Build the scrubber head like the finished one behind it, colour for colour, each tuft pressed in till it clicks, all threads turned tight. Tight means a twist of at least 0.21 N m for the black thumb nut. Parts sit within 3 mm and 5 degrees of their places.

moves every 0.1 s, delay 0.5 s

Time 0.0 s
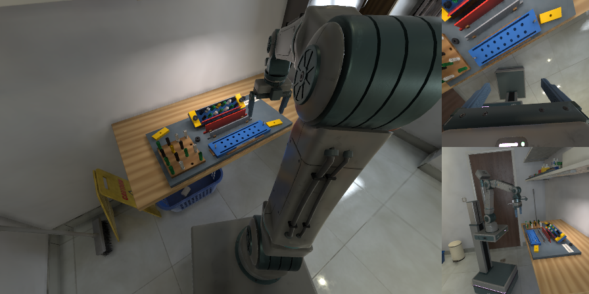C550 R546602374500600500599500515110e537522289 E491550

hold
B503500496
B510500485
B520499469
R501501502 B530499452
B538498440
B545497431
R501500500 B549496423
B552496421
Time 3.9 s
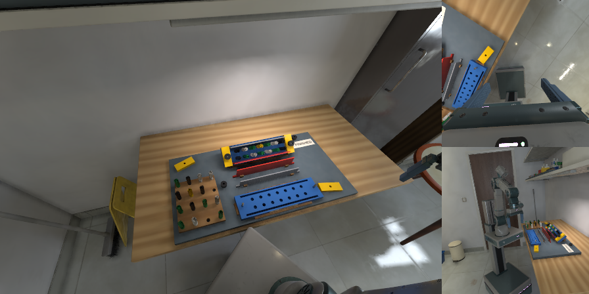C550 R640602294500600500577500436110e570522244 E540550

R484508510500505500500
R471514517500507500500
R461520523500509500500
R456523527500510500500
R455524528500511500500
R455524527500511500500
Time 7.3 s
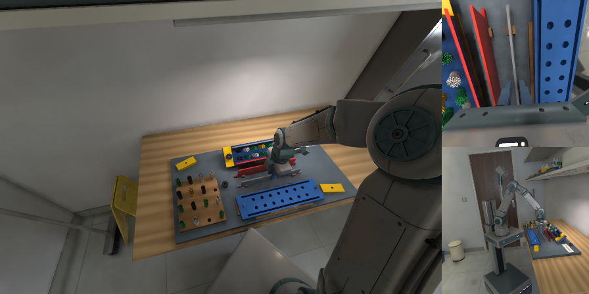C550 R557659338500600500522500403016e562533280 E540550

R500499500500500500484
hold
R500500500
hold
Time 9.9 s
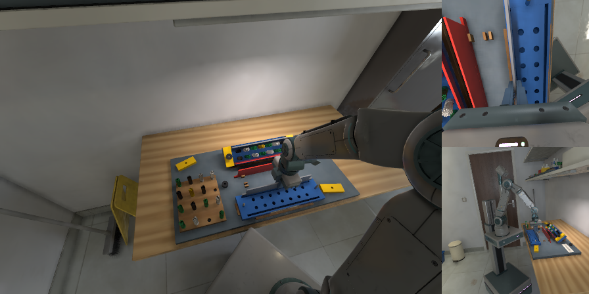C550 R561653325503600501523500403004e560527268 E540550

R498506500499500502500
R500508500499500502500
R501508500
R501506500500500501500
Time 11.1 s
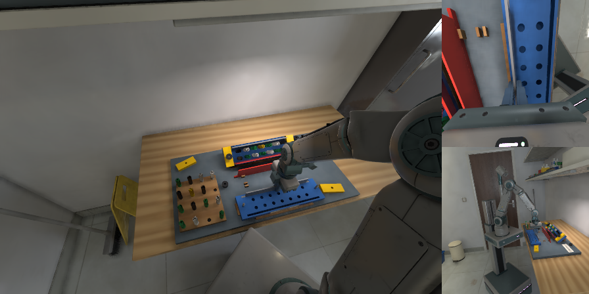C550 R560659325500600500523500403007e562529272 E540550

R500485500
R500473504
R500464511
R500463524
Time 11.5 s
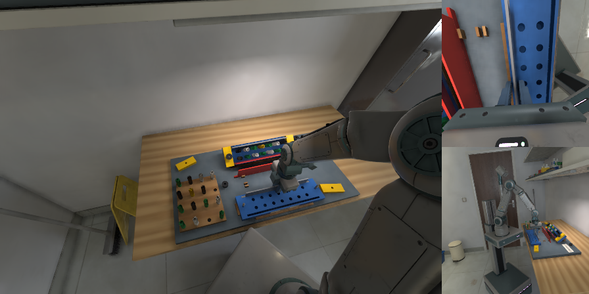C550 R560659325500600500523500403015e562529272 E540550

R500470539
R500480547
R500488548
R500492538
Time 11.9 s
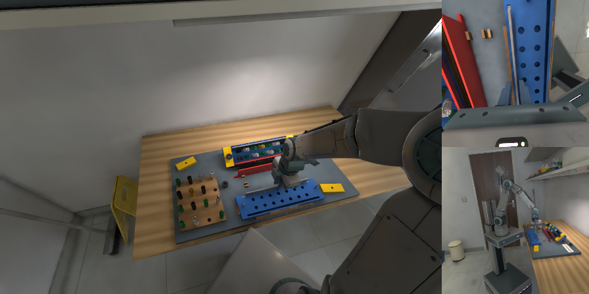C550 R560648328500600500523500403015e561527266 E540550

R500495526
R501497514
R500499506
hold
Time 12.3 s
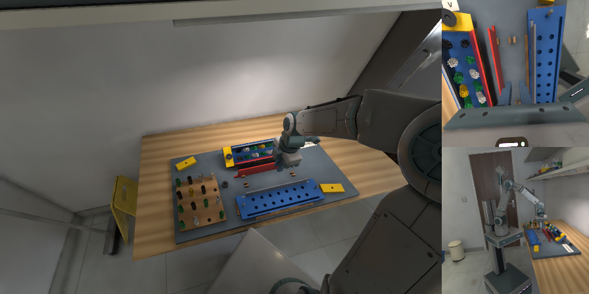C550 R560640345500600500523500403015e562529272 E540550

R500500500
hold
hold
hold
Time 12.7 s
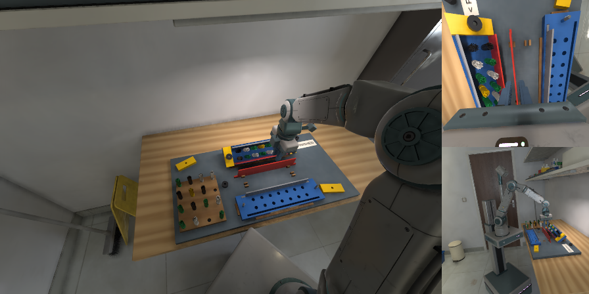C550 R560639351500600500523500403015e562532277 E540550

R494512499500501500500
R489524498
R485532497
R486531497
R491528497
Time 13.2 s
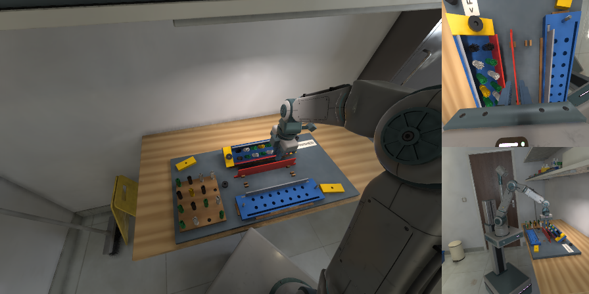C550 R560639351500600500523500403015e562532277 E540550

R496523498
R500515500
R501508500
hold
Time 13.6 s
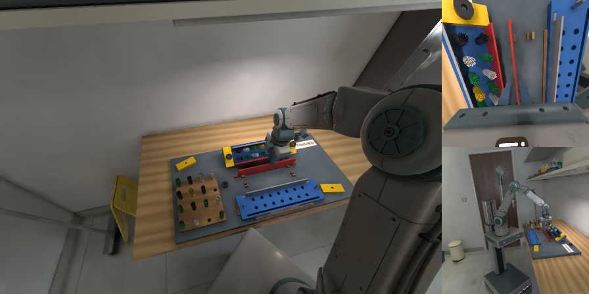C550 R555651350500600500522500403015e561534282 E540550

R500501500
R500500500
R500500500500500500485
hold
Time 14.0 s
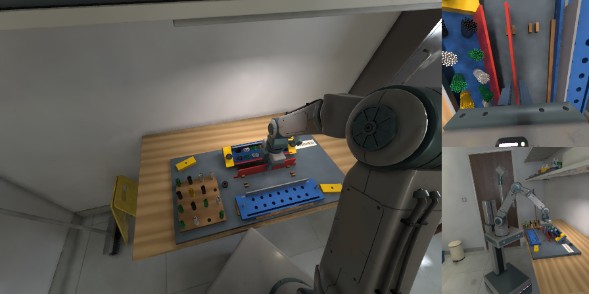C550 R554657349500600500522500403015e561537286 E540550

hold
hold
R500495500
R500486500
R501476496
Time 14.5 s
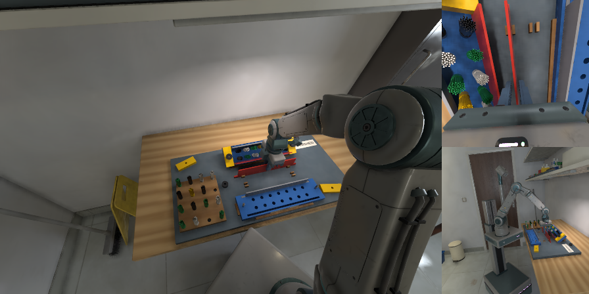C550 R554657349500600500523500403004e561537286 E540550

R503471489
R506472475
R510475460500500499500
R512480449
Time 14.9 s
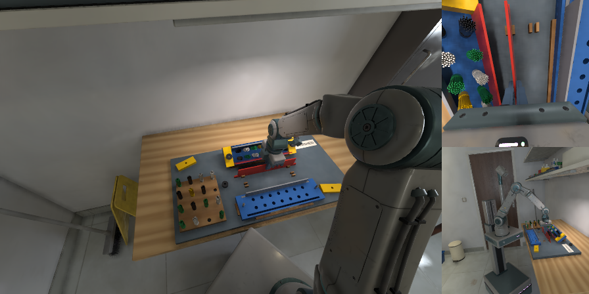C550 R554655349500600500523500403004e560536285 E540550

R513485445500500498500
R513491445
R513496445
R512505451
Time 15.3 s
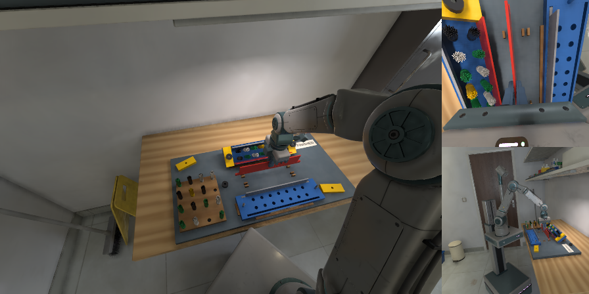C550 R557644340501600500522500403004e560529272 E540550

R509515462
R506521476
R503519488
R501513496
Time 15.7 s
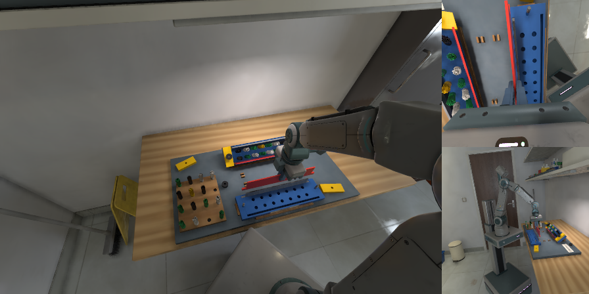C550 R561640321502600501522500403004e558522252 E540550

R500508500
R500504500
R500502500
hold
